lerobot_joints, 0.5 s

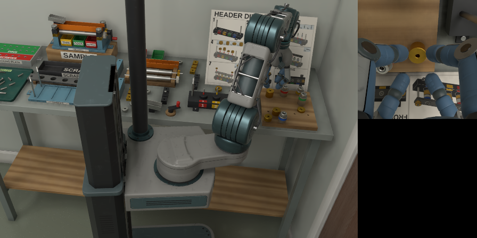R joints -8 -50 26 87 0 67 -66, 448 384 89, 0 0 -100, -56 83 0, 39, tips 0 -29 158, 29 0 158, 0 29 157, -29 0 157. Torso joints 545. Base. Camera -25 -837 963, 7 75 -65, 100 -7 3
{"j1.pos": -8.1, "j2.pos": -50.1, "j3.pos": 25.7, "j4.pos": 86.8, "j5.pos": 0.0, "j6.pos": 67.5, "j7.pos": -66.1, "grip.pos": 24, "thumb_x.pos": 0.0, "thumb_y.pos": -29.2, "thumb_z.pos": 157.8, "index_x.pos": 28.7, "index_y.pos": 0.0, "index_z.pos": 157.6, "middle_x.pos": 0.0, "middle_y.pos": 28.7, "middle_z.pos": 157.2, "ring_x.pos": -28.9, "ring_y.pos": 0.0, "ring_z.pos": 157.3, "t1.pos": 544.8, "forward.pos": 0.0, "left.pos": 0.0, "turn_left.pos": 0.0}

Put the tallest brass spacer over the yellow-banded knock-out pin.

{"j1.pos": -7.6, "j2.pos": -50.9, "j3.pos": 28.5, "j4.pos": 89.3, "j5.pos": 0.1, "j6.pos": 62.1, "j7.pos": -66.0, "grip.pos": 22, "thumb_x.pos": 0.0, "thumb_y.pos": -25.2, "thumb_z.pos": 157.8, "index_x.pos": 25.8, "index_y.pos": 0.0, "index_z.pos": 157.6, "middle_x.pos": 0.0, "middle_y.pos": 26.2, "middle_z.pos": 157.2, "ring_x.pos": -25.9, "ring_y.pos": 0.0, "ring_z.pos": 157.3, "t1.pos": 544.8, "forward.pos": 0.1, "left.pos": 0.0, "turn_left.pos": 0.0}
